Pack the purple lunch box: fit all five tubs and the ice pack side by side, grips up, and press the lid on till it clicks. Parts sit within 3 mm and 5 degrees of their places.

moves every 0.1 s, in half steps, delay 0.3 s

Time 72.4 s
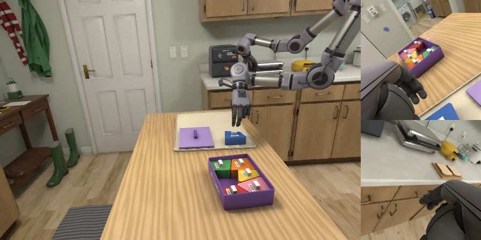C521 R615574668496600504573500569096t515488623i526605624m505606625r484606622l460602603e672526608 L552593477492600495504505600035t515478624i523428625m505428625r489460566l473462560e636549477

hold
hold
hold
L499512497t500499500i500501500m500501500
L498526499t500496500i500505500m500504500
L498530499
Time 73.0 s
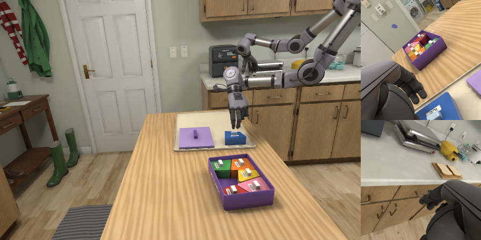C521 R615574668496600504573500569096t515488623i526605624m505606625r484606622l460602603e672526608 L552596479500600493500507600035t515478624i523428625m505428625r489460566l473462560e629545482

L498530499t500496500i500505500m500504500
L500526500t500497500i500505500m500504500
L500520500t500497500i500505500m500504500
Lt500497500i500505500m500505500
Lt500497500i500505500m500505500
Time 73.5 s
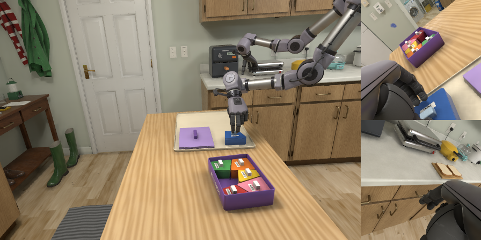C521 R615574668496600504573500569096t515488623i526605624m505606625r484606622l460602603e672526608 L552603479500600493500507600026t515474624i522433625m505432625r489460566l473462560e628545482

Lt500497500i500505500m500505500
Lt500496500i500505500m500505500
Lt500496500i499505500m500505500
Lt500496500i500501500m500505500
L502502501t500496500m500501500
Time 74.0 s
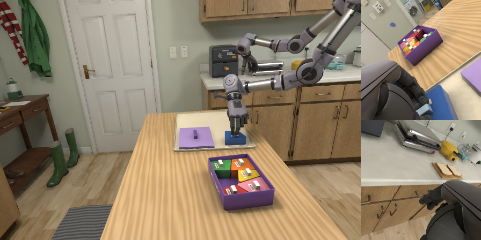C521 R615574668496600504573500569096t515488623i526605624m505606625r484606622l460602603e672526608 L552605479500600493500507600015t515470624i521441625m505440625r489460566l473462560e628544483

Lt501492498i500506498m500504498r500500499l500500499
Lt502483494i499512496m500508495r500500497l500500497
Lt503476490i499515494m500512493
L500500500r500500497
L500484500i499515494m500512494r500500497l500500498
L500464500t503477491l500500498
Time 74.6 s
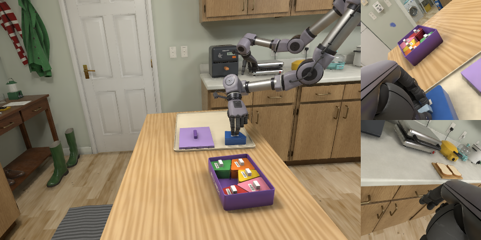C521 R615574668496600504573500569096t515488623i526605624m505606625r484606622l460602603e672526608 L552605479500600493500507600008t515466624i521444626m505444625r489460565l473462558e628545482

L498434496500502500500r500500497l500500498
L494416487500508500500l500500498
L485434457500524500500t503476490m500511495r500499497l500499498
L479458424501540498500
L475478404501548498500
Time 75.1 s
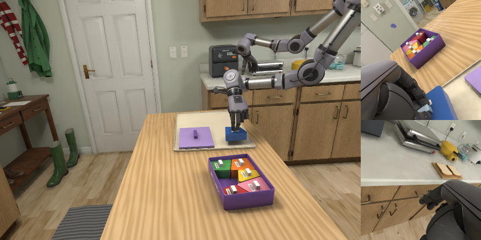C521 R615574668496600504573500569096t515488623i526605624m505606625r484606622l460602603e672526608 L552597479500600493501507600006t515466624i521445626m505444625r489460560l473462555e629545482

L472490405500550500500r500499499l500499498
L474494406502550501500
L472496405502550501500
L472496405501550503500r500499499l500499499
L471494402501552503500
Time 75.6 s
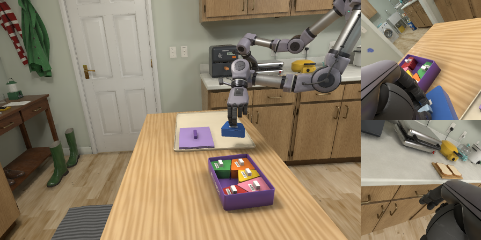C521 R615574668496600504573500569096t515488623i526605624m505606625r484606622l460602603e672526608 L546587459499600494537506593006t515466624i521444626m505444625r488459557l473461552e634550461

L473496403500550500500
L471496402500550500500
L474496406501550503500
L475496407501548503500
L476500412502546501500
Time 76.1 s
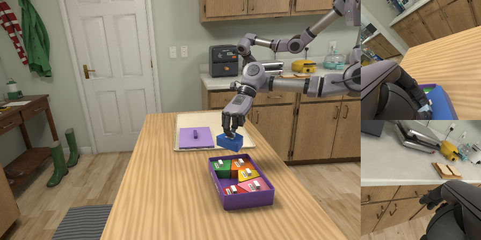C521 R615574668496600504573500569096t515488623i526605624m505606625r484606622l460602603e672526608 L539586432496600496576505565006t515466624i521444626m505444625r488457556l472460551e638542424

L476504417502542501500
L480510429501534503500
L483516446501526503500
L490518467501514503500
L496516485499506502500
